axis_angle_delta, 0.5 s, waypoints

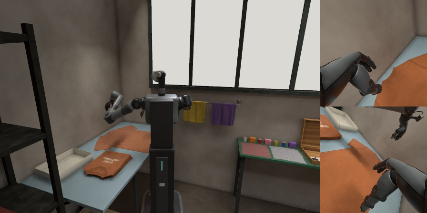R 435 172 1060, 0 0 -100, 0 100 0, 96, tips 17 -13 122, 29 106 123, 6 107 125, -18 107 121. L 454 581 1127, 0 0 -100, -58 -82 -1, 50, tips 17 -14 123, 27 -80 125, 6 -80 124, -16 -80 121. Base. Camera -1490 -2 1680, 97 1 -26, 1 -100 -1

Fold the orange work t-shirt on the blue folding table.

right position: 0.0 0.0 0.0; thumb: 0.0 0.0 0.0; index: 0.0 0.0 0.0; middle: 0.0 0.0 0.0; ring: 0.0 0.0 0.0
left position: 0.0 0.0 0.0; gripper: 5.0; thumb: 0.0 0.0 0.0; index: 0.0 0.0 0.0; middle: 0.0 0.0 0.0; ring: 0.0 0.0 0.0
base: 0.0 0.0 -0.7
